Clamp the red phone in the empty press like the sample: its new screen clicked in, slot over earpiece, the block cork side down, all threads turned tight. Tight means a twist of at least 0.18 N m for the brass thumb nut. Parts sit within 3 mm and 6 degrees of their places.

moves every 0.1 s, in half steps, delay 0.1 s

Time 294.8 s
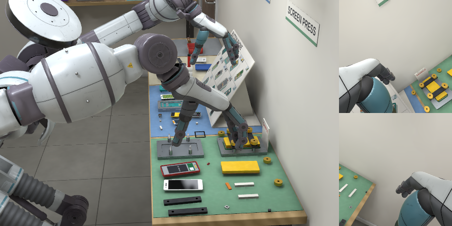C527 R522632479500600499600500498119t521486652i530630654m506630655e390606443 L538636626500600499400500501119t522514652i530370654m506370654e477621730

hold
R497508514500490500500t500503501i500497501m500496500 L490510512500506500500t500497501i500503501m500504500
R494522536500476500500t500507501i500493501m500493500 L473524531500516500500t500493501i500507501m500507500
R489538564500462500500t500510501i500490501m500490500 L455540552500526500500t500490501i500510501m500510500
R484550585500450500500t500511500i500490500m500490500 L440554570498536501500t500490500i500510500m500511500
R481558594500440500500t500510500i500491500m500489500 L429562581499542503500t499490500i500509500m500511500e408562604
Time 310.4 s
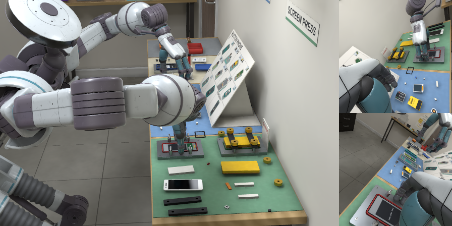C527 R507701593500600500494500600065t522516653i530601655m506601654e460606474 L502668666500600500425500567070t521487653i530397655m506397654e422647773

R499444498500504500500t500499500i501500500m499500500
R499416492500514500500i500501500m499500500
R498410484500526500500m500501500
R501436474500544500500
R500474466500560500500e430436489
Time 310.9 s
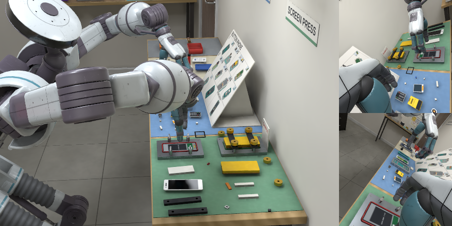C527 R507683590500600500509500600066t522515653i530601655m505601654e449594471 L502668666500600500425500567070t521487653i530397655m506397654e422647773

R502492463500564500500e430428502
R502496465500560500500e434406528
R502496470500556500500
R500494470499554498500e437374584
R500496470497550499500e445388590
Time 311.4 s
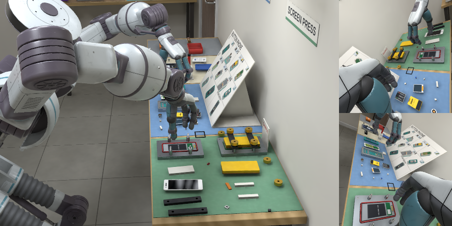C527 R507681581500600501561499579066t522515653i530601655m506602654e431569480 L502668666500600500425500567070t521487653i530397655m506397654e422647773

R501496474497544499500e461426567
R502498476497540499500e473460537
R501498474498538501500e481482513
R501498472498542501500e490506484
R502496465499558498500e500536453
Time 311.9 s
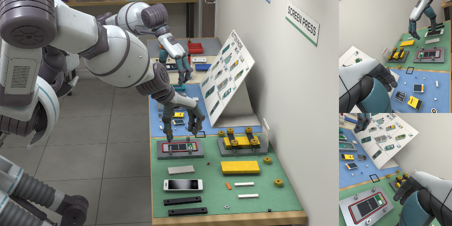C527 R507680573499600500587500549066t522515653i530601655m506602654e424560487 L502668666500600500426500567070t521487653i530397655m506397654e422647773

R502496459499572498500e511554441
R502498453500582500500e526560448
R502502446498588501500e543560461
R502506446498590501500e559560475
R502508446498592501500e566550493
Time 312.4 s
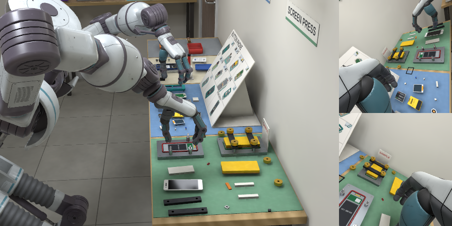C527 R508679561501600501598499479066t522515653i530601655m506602654e432576474 L502667666500600500425500567070t521487653i530397655m506397654e422647773

R501510444496592501500e569542507
R500510447497592503500e568542512
R500512447497592503500e561528521
R500512447497592503500e548508532
R499520451497586503500e540500534
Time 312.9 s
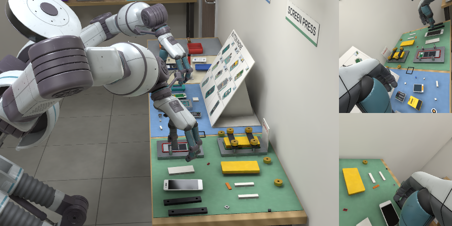C527 R509681546502600501547500412066t522515653i530601655m506602654e446584476 L502668666500600500425500567070t521487653i530397655m506397654e422647773

R499532456497578503500e540508528
R500550470497554503500
R499566485499526504500
R499564496499508503500
R497548499498502501500
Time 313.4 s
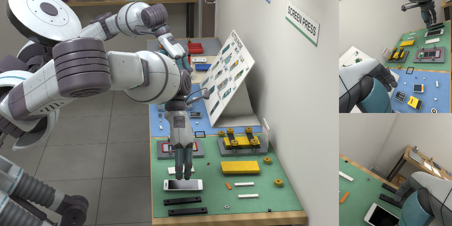C527 R509693538500600500499500400066t522515653i530601655m506602654e455589481 L502668666500600500425500567070t521487653i530397655m506397654e422647773

R498526501
hold
hold
R500500500
R500504500
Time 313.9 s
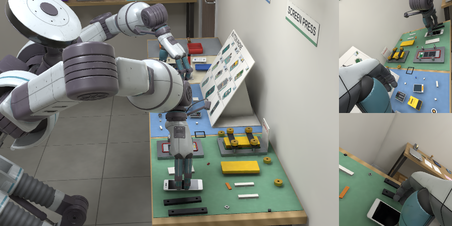C527 R509698538500600499499499400066t522515653i530601655m506602654e457590482 L502668666500600500425500567070t521487653i530397655m506397654e422647773

R501510502
R499512503
R499510503
R500510500
R500510500e505512496
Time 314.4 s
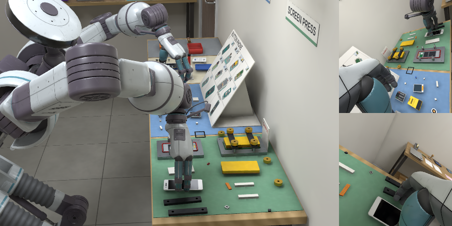C527 R509701538500600499499499400066t522515653i530601655m506602654e458591482 L502668666500600500425500567070t521487653i530397655m506397654e422647773

R500510500
R500512500
R500512500
R500510500
R500510500e505512496
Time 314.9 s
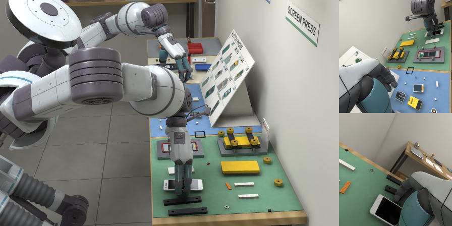C527 R509704538500600499499499400066t522515653i530601655m506602654e459593482 L502668666500600500425500567070t521487653i530397655m506397654e422647773

R500510500e507522489
R500500500t500499500e500498500
hold
hold
hold
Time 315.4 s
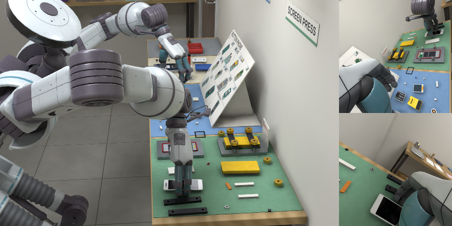C527 R509704538500600499499499400066t522515653i530601655m506602654e460594482 L502668666500600500425500567070t521487653i530397655m506397654e422647773

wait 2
Rt500501500i500499500m500499500
Rt500505500i500495500m500495500
hold
Rt500505500i500495500m500495500
Rt500504500i500495500m500495500
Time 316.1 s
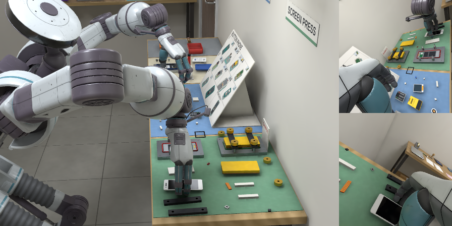C527 R509704538500600499499499400059t522518653i530597655m506597655e460593482 L502668666500600500425500567070t521487653i530397655m506397654e422647773

Rt500504500i500495500m500495500
Rt500504500i500495500m500495500
Rt500499500i500499500m500495500
Rt500502500i500499500m500500499
Rt500507499i500497499m500500499
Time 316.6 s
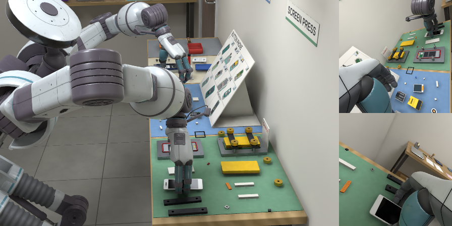C527 R509704538500600499499499400052t522519653i529592655m506591655e460593482 L502668666500600500425500567070t521487653i530397655m506397654e422647773

hold
Ri500496499m500498500
Ri500496500m500497500
hold
hold
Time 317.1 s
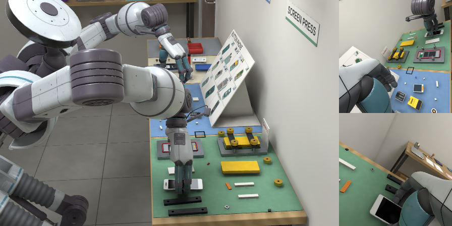C527 R509704538500600499499499400051t521521653i530592655m506592654e460593482 L502668666500600500425500567070t521487653i530397655m506397654e422647773

R500476500
R500450500
R500422500
R499410503501494502500e461466491
R499414520501470502500e460470489
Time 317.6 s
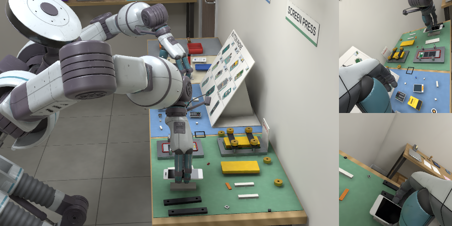C527 R509689538500600499500499400051t521521653i530592655m506592655e453587480 L502668666500600500426500567070t521487653i530397655m506397654e422647773

R498432535501442504500e461476486
R498456547499422504500e468488482
R500480553499412503500e472502476
R498494554499408503500e474512469
R499494556499406503500e471520461
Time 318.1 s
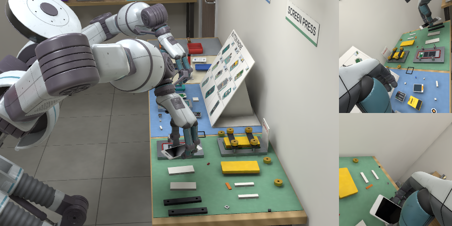C527 R508678551497600497566499425051t521521653i530592655m506592655e445584475 L502668666500600500425500567070t521487653i530397655m506397654e422647773

R497494556499406503500e471528455
R497496556499406503500
R497496556499406503500
R497498556501406502500
R496502554500406500500e482550457
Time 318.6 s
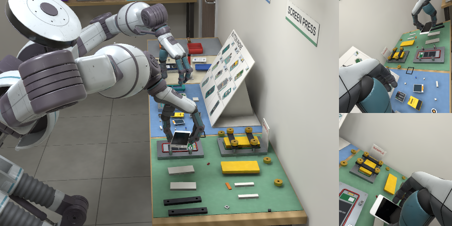C527 R507677566500600491600501503051t521521653i530592655m506592655e438591466 L502668666500600500425500567070t521487653i530397655m506397654e422647773

R498506554500406500500e492550465
R497510552500410500500e500540477
R499508549500416500500e510532486
R497508546500420500500e517528494
R497508544502426499500e523528500
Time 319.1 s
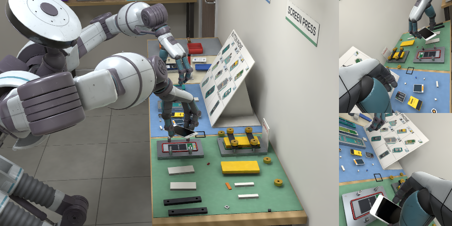C527 R507678580508599490566502575051t521521653i530592655m506592655e440600461 L502668666500600500425500567070t521487653i530397655m506397654e422647773

R497508544502428499500e536536504
R499508543502426499500e546542509
R499512543502428499500e554548514
R500534534502440499500
R501560525502456499500
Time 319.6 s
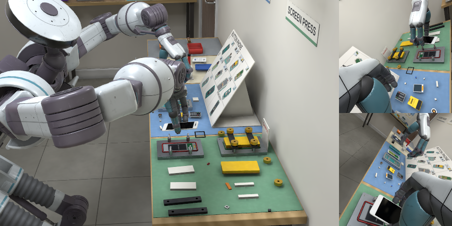C527 R506682591515599497507502600051t521521653i530592655m506592655e452610464 L502668666500600500425500567070t521487653i530397655m506397654e422647773

R499570515500474500500
R499566504
R498554501
R498540501
R500524500
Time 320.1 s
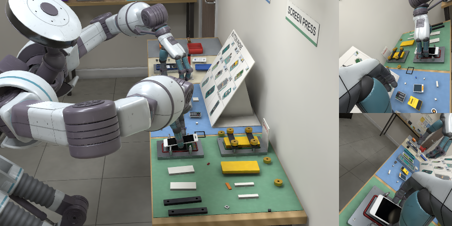C527 R506697593515599499495502600051t521521653i530592655m506592655e458617466 L502667666500600500425500567070t521487653i530397655m506397654e422647773

hold
hold
hold
hold
R498500501
R496502501
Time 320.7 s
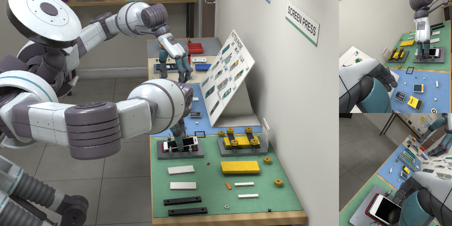C527 R506699593515599499495502600051t521521653i530592655m506592655e458618466 L502668666500600500425500567070t521487653i530397655m506397654e422647773

R499504503
R499506503
R498504501
R497502499
R497502499
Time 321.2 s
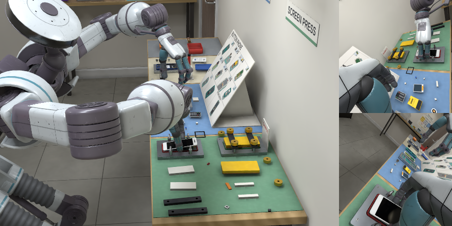C527 R505700593515599499495502600051t521521653i530592655m506592655e458618467 L502668666500600500425500567070t521487653i530397655m506397654e422647773

R496500499
hold
hold
hold
Rt500503500i500498500m500499500
Rt500499500i500499500m500499500
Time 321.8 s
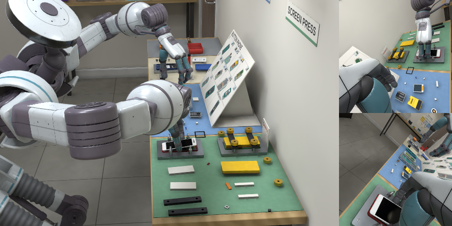C527 R505700593515599499495502600051t521521653i530592655m506592655e458618466 L502668666500600500425500567070t521487653i530397655m506397654e422647773

Ri500501500m500501500
hold
Rt500499500i500502500m500502500
Rm500502500
Rt500496500i500506500m500506500
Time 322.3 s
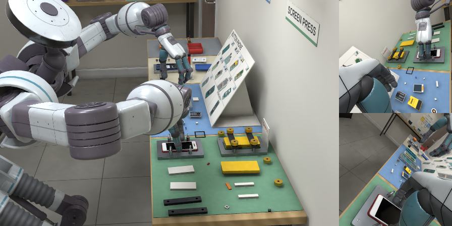C527 R505700593515599499495502600055t521519653i530594655m506594655e458618466 L502668666500600500425500567070t521487653i530397655m506397654e422647773

Rt500497500
hold
hold
R502500499501500504500
R506496498500500513500
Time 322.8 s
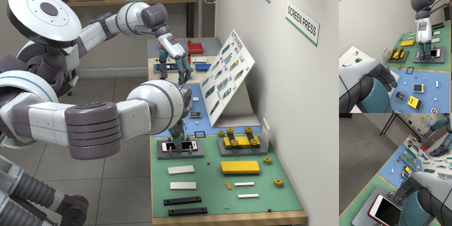C527 R505700593514599499495501600063t521516653i530599655m506599655e458618466 L502668666500600500425500567070t521487653i530397655m506397654e422647773

R508494497500500519500
R506494500501500521500
R504496499502500516500
R502498499
hold
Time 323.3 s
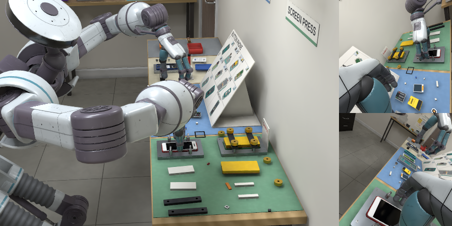C527 R506699593500600500495500600063t521516653i530599655m506599655e461621468 L503668666500600500425500567070t521487653i530397655m506397654e422647773

hold
Rt500505500i500496500m500496500
Rt500509500i500493500m500493500
Rt500511500i500490500m500490500
Rt500511500i500489500m500489500
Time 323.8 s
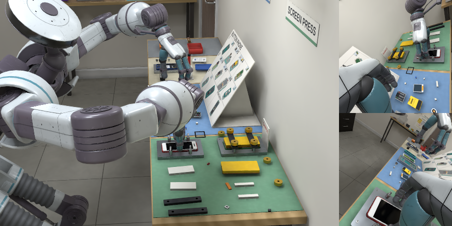C527 R506699593500600500495500600048t521524653i530592655m506592655e461621468 L502668666500600500425500567070t521487653i530397655m506397654e422647773

Rt500510500i500489500m500489500
Rt500508500i500494500m500494500
Rt500503500i500496500m500495500
Rt500499500m500499500
Rt500502499i500496499m500497499
Rt500501500i500499500m500499500
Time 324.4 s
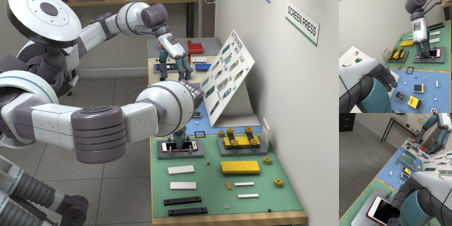C527 R506699593500600500495500600025t521534653i530579654m506580654e461621468 L502668666500600500425500567070t521487653i530397655m506397654e422647773

Rt500502500i500499500m500499500
Rt500504499i500497499m500498499
Rt500501500i500501500m500500499
Rm500501500
hold
R500498500
R500494500
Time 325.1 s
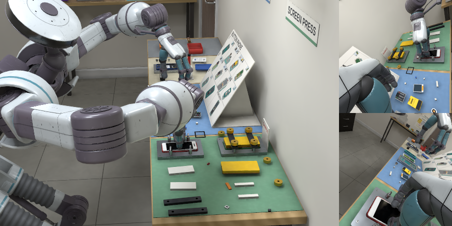C527 R506698593500600500495500600025t521536653i530580655m506580654e461621468 L502668666500600500425500567070t521487653i530397655m506397654e422647773

R500492500500498500500t500496500i500504500m500504500
Rt500493500i500507500m500507500
Rt500490500i500510500m500510500
Rt500489500i500510500m500510500
Rt500489500i500511500m500511500
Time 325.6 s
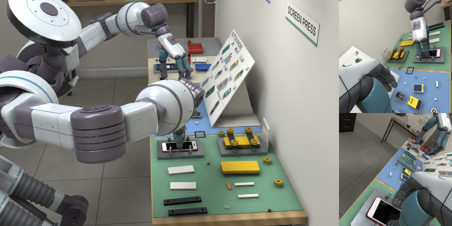C527 R506697593500600500494500600045t521526653i530591655m506591654e460621468 L502668666500600500425500567070t521487653i530397655m506397654e422647773

Rt500491500i500508500m500508500
hold
hold
hold
hold
R500504500
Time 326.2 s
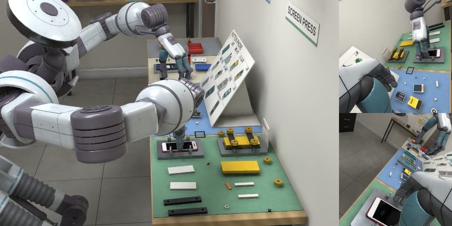C527 R506697593500600500494500600062t521517653i530599655m506599654e460621468 L502668666500600500425500567070t521487653i530397655m506397654e422647773

R500510500
R500512500
R500514500
R500510500
hold
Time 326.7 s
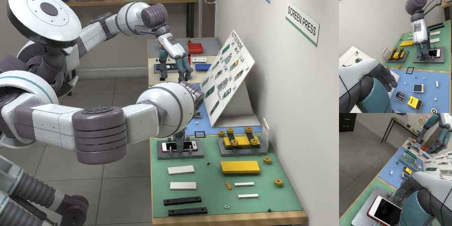C527 R506700593500600500494500600062t521517653i530599655m506599654e461622468 L502668666500600500425500567070t521487653i530397655m506397654e422647773

R500500500
Rt500505500i500496500m500497500
Rt500507500i500495500m500495500
Ri500495500m500495500
Rt500504500i500495500m500495500
Rt500503500i500494500m500495500
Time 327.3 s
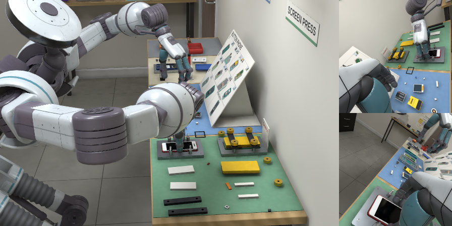C527 R506700593500600500494500600049t521524653i530593655m506593654e461622468 L502668666500600500425500567070t521487653i530397655m506397654e422647773

Rt500503500i500494500m500495500
Rt500504500i500498500m500495500
Rt500499500m500499500
Rt500502499i500497499
Rt500504499i500496499m500499499
Ri500496499m500498499
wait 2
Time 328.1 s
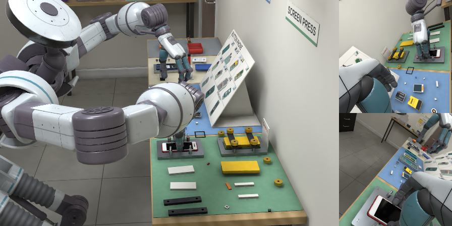C527 R506700593500600500494500600040t521528653i530586654m506589654e461622468 L502668666500600500425500567070t521487653i530397655m506397654e422647773

R502502499m500498500
R504502501
hold
R504502499t500501500i500500501m500499499
Rt500496501i500505501m500504500
Rt500491501i500511501m500508500
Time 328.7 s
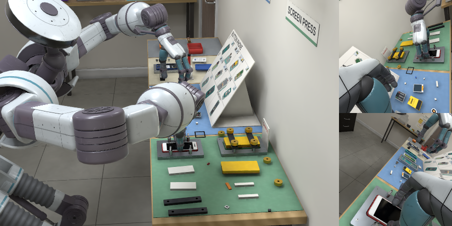C527 R506700593500600500494500600040t521528653i530586654m506590654e461622468 L502668666500600500425500567070t521487653i530397655m506397654e422647773

Rt500490500i500512500m500508500
Rt500492500i500509500
Rt500496500i500503500m500502500
Rt500499500
hold
hold
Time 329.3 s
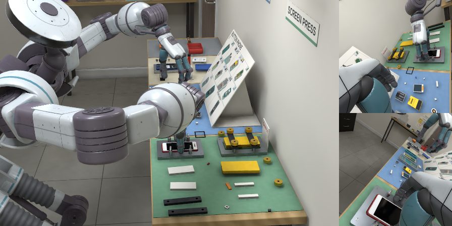C527 R506701593500600500494500600060t521518653i530598655m506598654e461622468 L502668666500600500425500567070t521487653i530397655m506397654e422647773

hold
R498496501
R498492501
R497490499
R497492499
hold
R500498500
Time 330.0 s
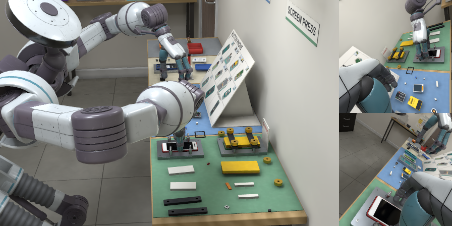C527 R506699593500600500494500600060t521518653i530598655m506598654e461621468 L502668666500600500425500567070t521487653i530397655m506397654e422647773

Rt500502500i500498500m500498500
R500500500t500506500i500494500m500495500
Rt500509500i500491500m500492500
Rt500511500i500490500m500490500
Rt500510500i500489500m500489500
Rt500509500i500494500m500495500
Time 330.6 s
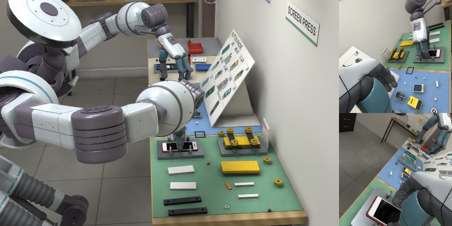C527 R506699593500600500494500600040t521528653i530588655m506588654e461621468 L502668666500600500425500567070t521487653i530397655m506397654e422647773

Rt500502500i500494500m500495500
Rt500503500m500497500
Rt500501500m500499500
Rt500504499i500496499m500499500
Rt500502500i500500499m500499500
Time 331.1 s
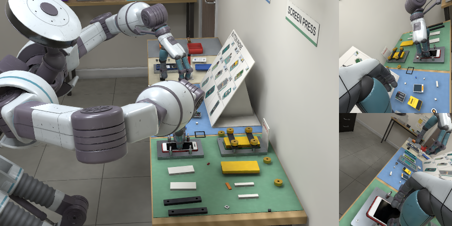C527 R506699593500600500494500600024t521535653i530578654m506581654e461621468 L502668666500600500425500567070t521487653i530397655m506397654e422647773

Rt500502500i500499500
Rt500503500i500499500
Rt500499500i500501500
Rt500499500
hold
R500506500
R500512500
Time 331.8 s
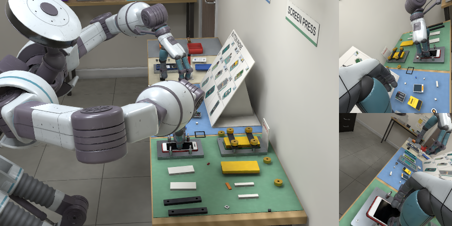C527 R506699593500600500494500600024t521536653i530580654m506581654e461621468 L502668666500600500425500567070t521487653i530397655m506397654e422647773

R500514500
R500516500498500501500
hold
R502516499i500501501
R501518497
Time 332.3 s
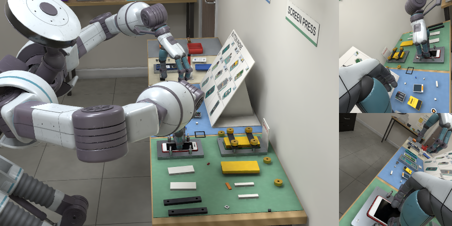C527 R506700593500600499495501600024t521535653i530579654m506580654e461621468 L502667666500600500425500567070t521487653i530397655m506397654e422647773

Rt500500501
R501520497
R501520497500500500500
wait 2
R500494500i500502501 L516504473500506500500
R499464498 L531508444500512500500
R502424495 L542514417500518500500
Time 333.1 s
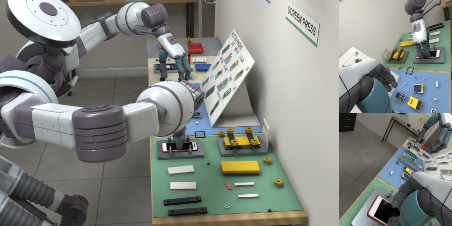C527 R505698593500600499494501600025t521536654i530581655m506580654e461619468 L504668662500600500428500569070t521487653i530397655m506397654e429648771

R503402484502504499500t500500499i500499499 L546514398500522500500
R502412453500516500500 L550514391500524500500e619502434
R503440414500526500500 L553516387500526500500e614500427
R505464390502532499500 L554516385499526498500
R506478381501534502500 L553516383499524498500
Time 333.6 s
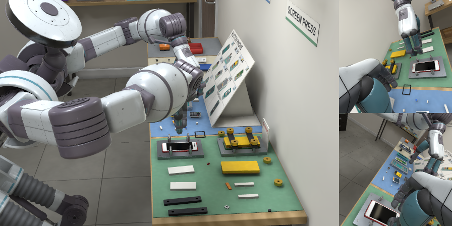C527 R507678580501600500508500600025t521536653i530580655m506580654e443616457 L518672635499600500444499583070t521487653i530397655m506397654e461649752

R506482381501536502500e403534437 L555518387499524498500
R507484383500536500500e402542442 L554518389499526498500e589508404
R507484383500536500500e408542450 L554516389499526498500e583506400
R507482383498536501500e416542460 L553514387499524498500e575508396
R506484387498534501500 L553516387499524498500e569510392
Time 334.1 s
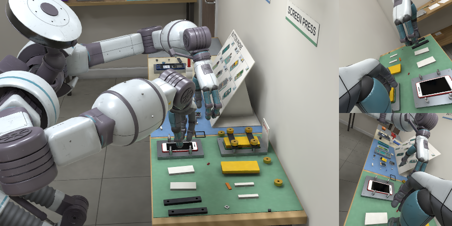C527 R509673547500600501541499591025t521536653i530580655m506580654e417627442 L533676603499600500466499594070t521487653i530397655m506397654e485652725

R505486396498532501500 L555516389499524498500e562510388
R506488411498528501500 L555516389499524498500e555512382
R505488426497522499500 L554516389499524498500e548508381
R503492444497516499500 L551520394499524498500e540508381
R502494459500512500500 L548526404499522498500e530512389
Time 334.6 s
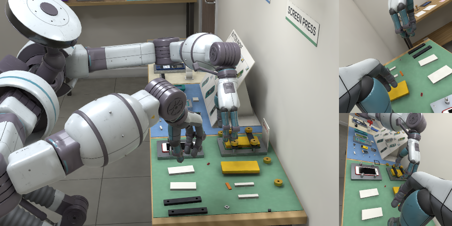C527 R510669522500600501564499577025t521535653i530580655m506580654e403636437 L547681573499600501489499599070t521487653i530397655m506397654e500655692

R503496478 L534542430499516498500e516520422
R500500494498502501500 L520558461499508498500e506532457
L510556488e500532487
L504542499e497522503
R501498502 L501524502497500499500
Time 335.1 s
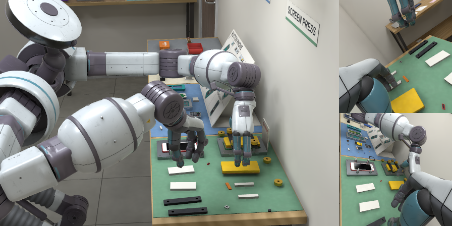C527 R510669518500600500567500574025t521535653i530580655m506580654e402637436 L554693559499600501499499600070t521487653i530397655m506397654e502661680

hold
L500500500
hold
hold
L503504501
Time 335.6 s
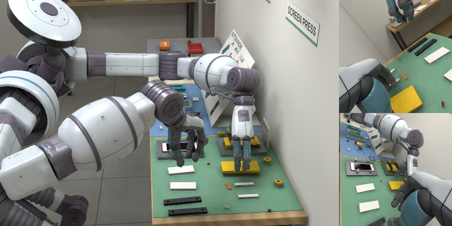C527 R510668518500600500567500575025t521535653i530580655m506580654e402636436 L554695559500600500499500600070t521487653i530397655m506397654e502662680

L504508501
L504510499502500499500
L502510499
L502510499
L500512500
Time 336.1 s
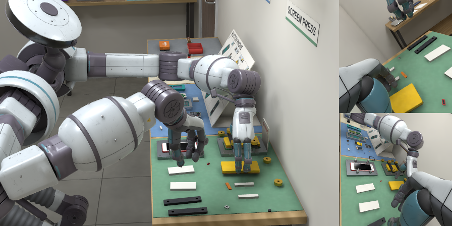C527 R510668518500600500567500575025t521535653i530580655m506580654e402636436 L555697559500600501499499600070t521487653i530397655m506397654e502663680

L500512500
L500510500
L500510500
L500510500
L500512500
